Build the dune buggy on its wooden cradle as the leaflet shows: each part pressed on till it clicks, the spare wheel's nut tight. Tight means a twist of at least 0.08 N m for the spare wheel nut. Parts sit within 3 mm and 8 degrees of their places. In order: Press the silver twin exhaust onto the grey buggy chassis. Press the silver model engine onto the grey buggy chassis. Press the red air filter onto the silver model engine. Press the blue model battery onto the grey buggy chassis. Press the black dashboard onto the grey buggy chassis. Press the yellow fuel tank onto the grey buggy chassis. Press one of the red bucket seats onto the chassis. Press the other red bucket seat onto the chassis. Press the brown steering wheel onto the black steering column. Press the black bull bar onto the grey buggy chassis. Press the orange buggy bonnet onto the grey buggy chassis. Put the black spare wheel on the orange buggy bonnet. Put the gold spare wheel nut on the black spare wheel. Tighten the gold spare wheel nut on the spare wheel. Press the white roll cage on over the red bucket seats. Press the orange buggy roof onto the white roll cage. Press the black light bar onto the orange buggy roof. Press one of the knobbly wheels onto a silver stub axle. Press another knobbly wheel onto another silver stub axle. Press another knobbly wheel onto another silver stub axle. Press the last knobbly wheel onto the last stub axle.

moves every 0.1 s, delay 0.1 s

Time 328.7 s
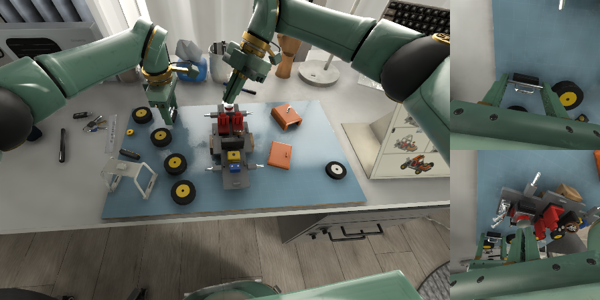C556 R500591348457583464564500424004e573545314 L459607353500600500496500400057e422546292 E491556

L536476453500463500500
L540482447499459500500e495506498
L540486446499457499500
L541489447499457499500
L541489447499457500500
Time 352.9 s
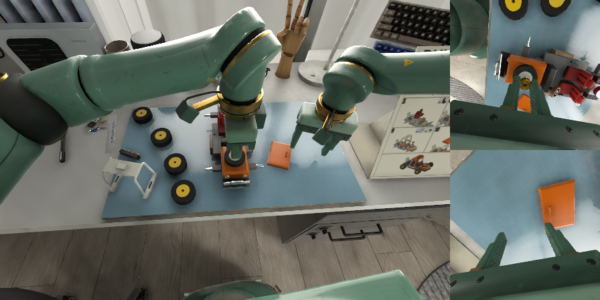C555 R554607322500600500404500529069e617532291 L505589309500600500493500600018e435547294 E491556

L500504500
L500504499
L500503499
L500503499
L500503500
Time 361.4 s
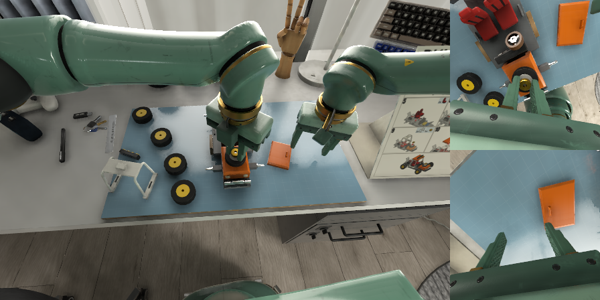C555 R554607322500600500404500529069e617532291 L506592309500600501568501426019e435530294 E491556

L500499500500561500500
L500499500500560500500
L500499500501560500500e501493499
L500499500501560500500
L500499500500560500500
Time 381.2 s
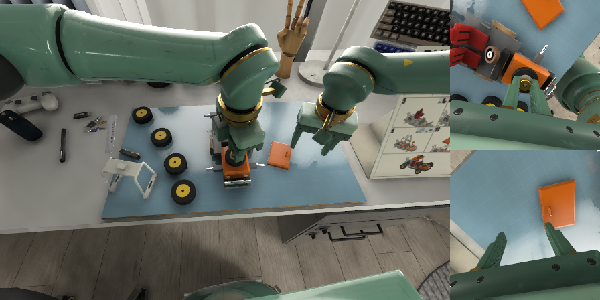C555 R554607322500600500404500529069e617532291 L506593309500600501528501404019e436527294 E491556

L500499500500524500500
L500499500500524500500
L500499499500524500500
L500499499500524500500
L500499500500525500500
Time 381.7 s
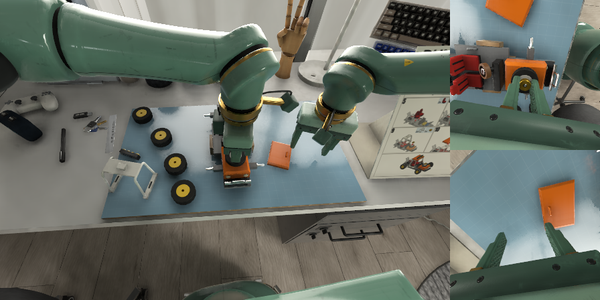C555 R554607322500600500404500529069e617532291 L506593309500600501484501401019e437525294 E491556

L500499500500525500500
L500499500500524500500
L500499500500524500500
L499499500500524500500
L499499500500524500500
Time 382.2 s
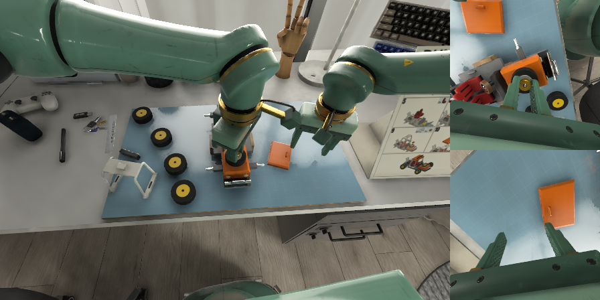C555 R554607322500600500404500529069e617532291 L506593309500600501447500415019e437523293 E491556

L500499500500524500500
L500499499500525500500
L500499499500525500500
L500499499500523500500
L500499499500496500500
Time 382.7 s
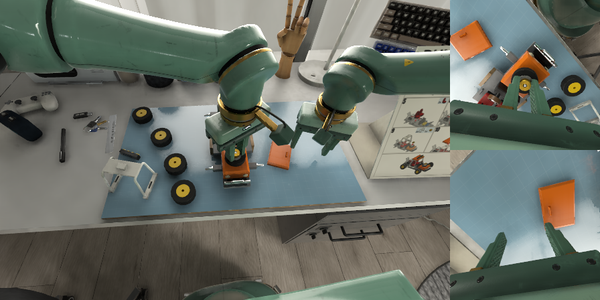C555 R554607322500600500404500529069e617532291 L506593309500600501413500451019e437521293 E491556

hold
hold
hold
hold
L500499500500507500500
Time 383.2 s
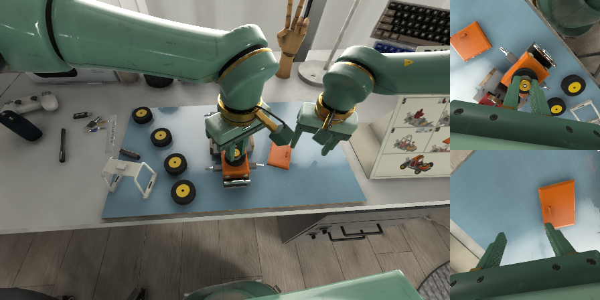C555 R554607322500600500404500529069e617532291 L506593309500600501417500444018e437522293 E491556

L500499500500513500500
L500499500500515500500
L500500500501513500500
L500500500501508500500
hold
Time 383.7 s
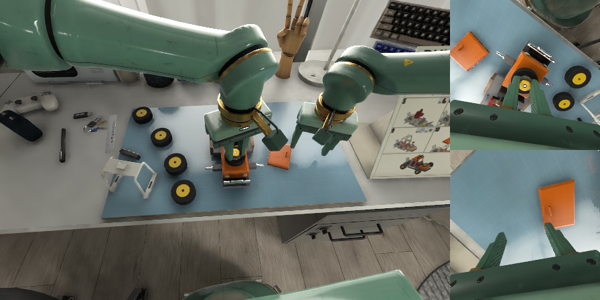C555 R554607322500600500404500529069e617532291 L506593309500600501408500461019e437521293 E491556

hold
L501499499500500500515
L501499499500500500509
hold
hold
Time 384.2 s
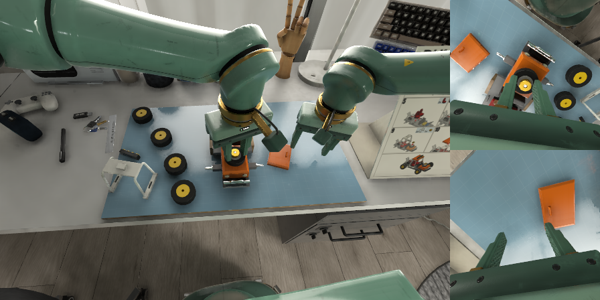C555 R554607322500600500404500529069e617532291 L506593309500600501408500462028e438521293 E491556

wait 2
L497489499500497500500
L492480499500491500540
L479482497500476500540
L466490495500460500540
L458497494500451499526
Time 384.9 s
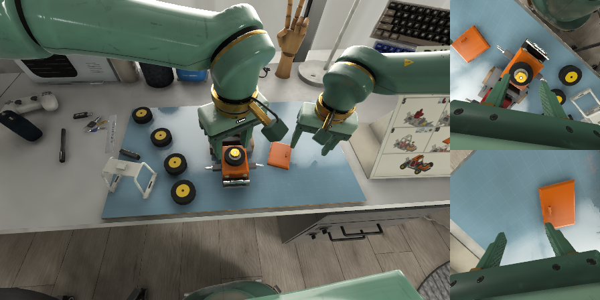C555 R554607322500600500404500529069e617532291 L499587308500600501420500441076e429517291 E491556

L456501494500449500500
L456503494499448500500
L457504494499448500500
L456504494500448500500
L456503494500448501500
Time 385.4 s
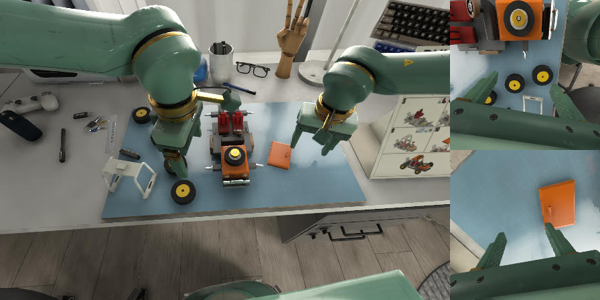C555 R554607322500600500404500529069e617532291 L479588305501600501491501400092e410519286 E491556

L456502493499448501500
L457503494499448500500
L456503494500448500500
L458503494500449501500
L463502494500455501500
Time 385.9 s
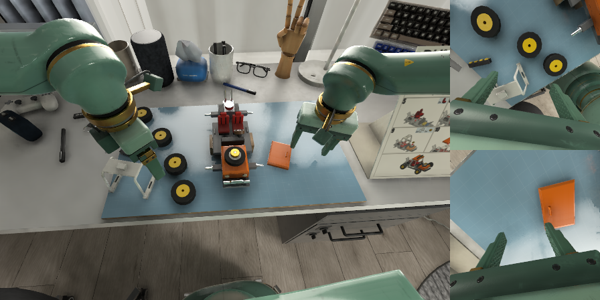C555 R554607322500600500404500529069e617532291 L453590302500600501582500443092e386526271 E491556

L470502496500464501500
L482501498500479500500
L494500499
hold
hold
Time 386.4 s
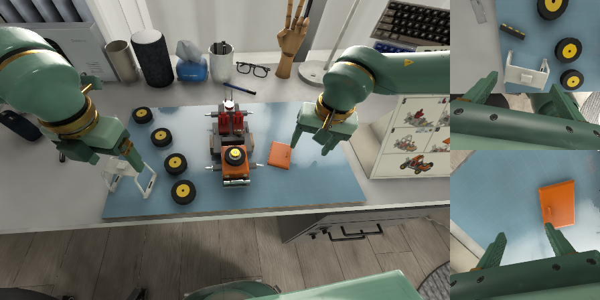C555 R554607322500600500404500529069e617532291 L443591301500600501599500483092e380528264 E491556

L501512500499500501500
L501523500
L501519500
L500506500500501500481
L500499499
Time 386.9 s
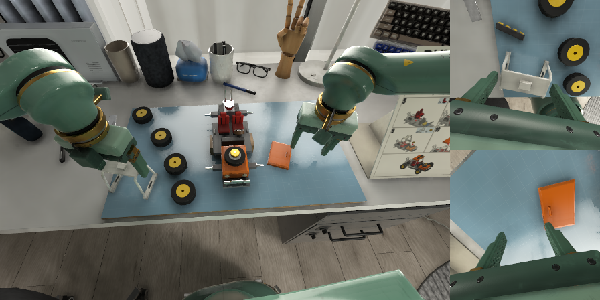C556 R554607322500600500404500529069e617532291 L443597301499600500599501483092e381531266 E491556

hold
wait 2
L500499499500500500490
L500496499
L500480500
L500462500
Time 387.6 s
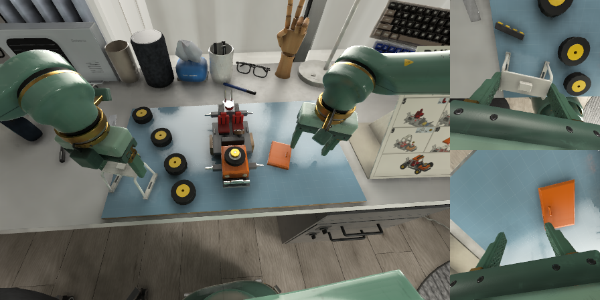C555 R554607322500600500404500529069e617532291 L443597301499600500598501482079e381531266 E491556

L500448500
L501441500500500500500
L508440504500499500500
L517446508500498500500
L533464517499496500500
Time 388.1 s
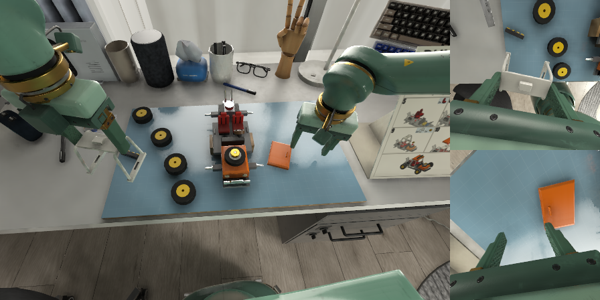C555 R554607322500600500404500529069e617532291 L444571301500600501599500483079e383518264 E491556

L546482526500495500500
L555494531500494500500
L556499531501494500500
L556500530501494500500
L555501530501494500500
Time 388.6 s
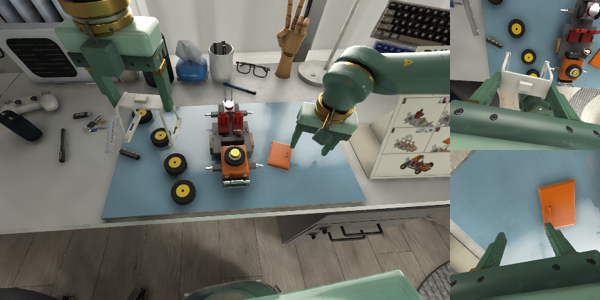C555 R554607322500600500404500529069e617532291 L470560315499600500600501493079e410510283 E491556

L556501531501493499500
L555503531501493499500
L553511529501494500500
L547522526502495500500
L531539517
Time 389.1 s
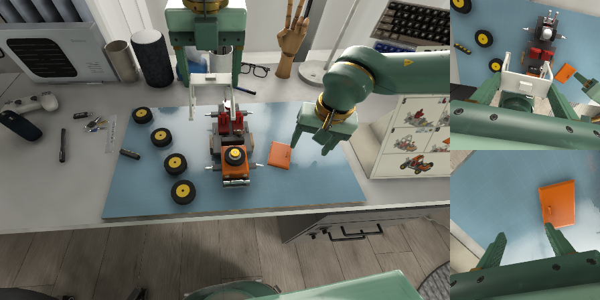C555 R554607322500600500404500529069e617532291 L498563331499600499600501504079e442514291 E491556

L513551507
L503548502501499499500
L500535500
L500519499
hold
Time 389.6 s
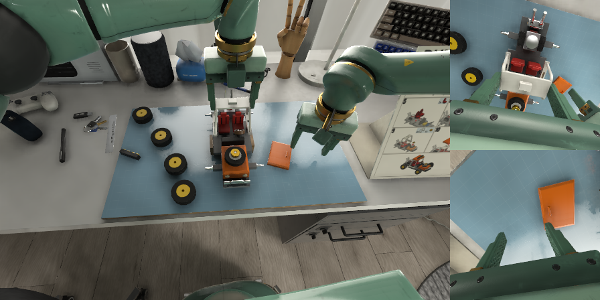C556 R554607322500600500404500529069e617532291 L504583335500600500600500507079e445525294 E491556

hold
hold
L500501500
L499503500
L499504500499500500500
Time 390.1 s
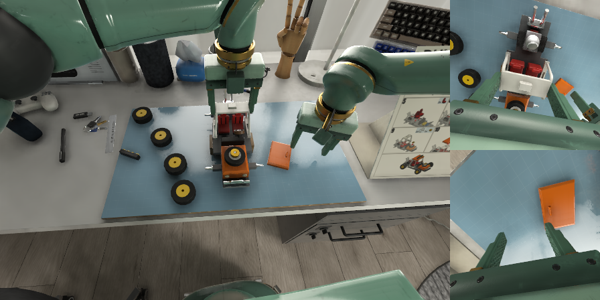C555 R554607322500600500404500529069e617532291 L504585335500600500600500507079e444526294 E491556

L499504500
L500503500
L500503499
L500503499
L500504500
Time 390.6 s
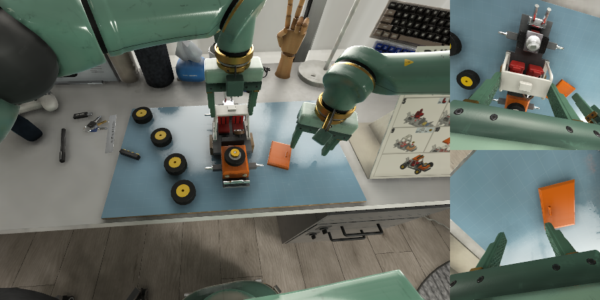C555 R554607322500600500404500529069e617532291 L504587335500600499600500507079e444528294 E491556

L500503500
hold
L500503500
hold
hold
L500500500
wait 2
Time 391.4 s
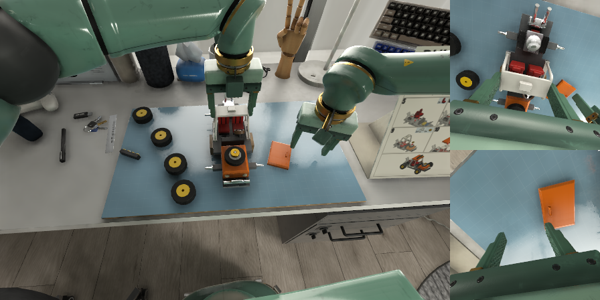C555 R554607322500600500404500529069e617532291 L504588335500600499600500507079e444528294 E491556

hold
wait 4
L500499500500500500519
hold
hold
hold
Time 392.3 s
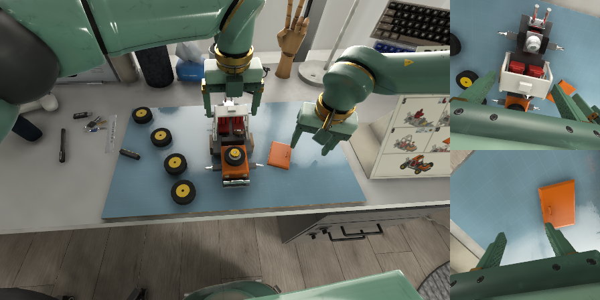C555 R554607322500600500404500529069e617532291 L504587335500600499600500507098e444528294 E491556

R496499499 L500497499
R481500498 L500488499
R465500497 L497477499
R458499497 L488464497500502500500
R463499497 L476460494500504500500
R478499498 L460477491500507500500
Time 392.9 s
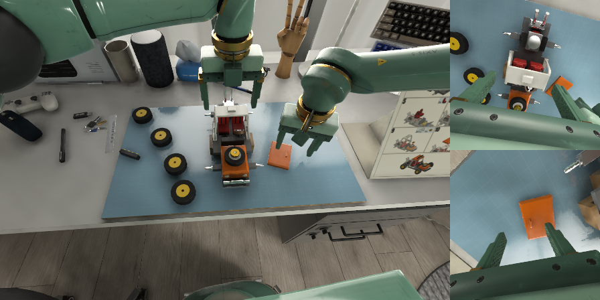C556 R542607321500600499404500529069e608532299 L502579334500600499600500506098e442523293 E491556

L448501488500509500469
L443519488500510500500
L444526487500510500500
L445529487499510500500
L445530487499510501500
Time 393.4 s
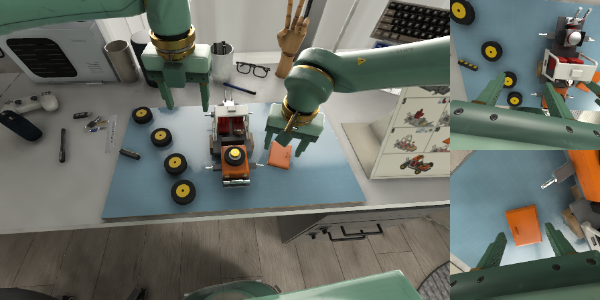C555 R536607320500600500404500529069e604533302 L476579329500600501600500490067e416521289 E491556

L445531487499509501500
L446531488500509500500
L447532488500509500500
L451532488500509500500
L461532490500507500500
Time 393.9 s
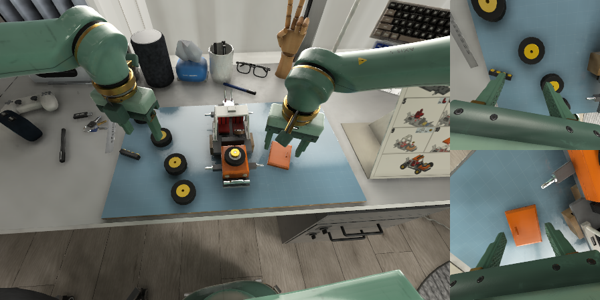C555 R537607320500600500404500529069e604533302 L448596323500600501596500473067e393529277 E491556

L472528494500504500500
L486517497500502501500
L495505498
hold
L500499500500500500500
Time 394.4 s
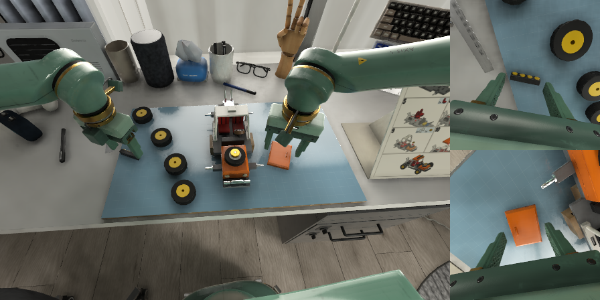C555 R536607320500600500404500529069e604533302 L435607320500600501594501466067e385534271 E491556

hold
hold
R500511499
R500521499
R501517499
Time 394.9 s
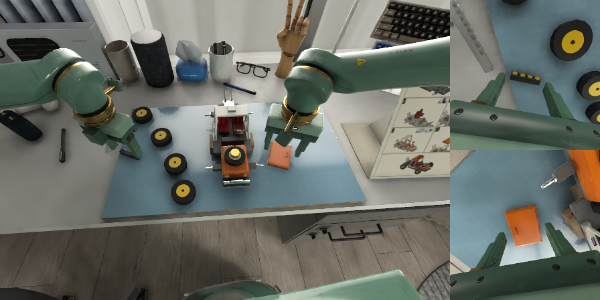C555 R536610320500600499404500529069e603535303 L435607320500600501594501466067e385534271 E491556

R501506500500500500479
hold
hold
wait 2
R500499499500500500490
R500496499
